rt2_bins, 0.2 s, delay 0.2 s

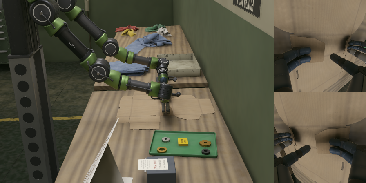R 643 -32 30, 4 50 -86, 1 -87 -50, 44, tips 0 -32 130, 12 29 131, -12 29 130. L 644 94 31, 3 -50 -86, -3 -87 50, 45, tips 0 32 130, 12 -29 131, -12 -29 130. Base. Camera 572 -1882 819, -4 94 -35, 100 3 -5

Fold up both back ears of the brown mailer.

0 126 118 152 120 133 128 160 128 128 128 128 128 128 128 129 128 127 138 151 136 132 128 158 128 128 128 128 128 128 128 128 128 128 128 128
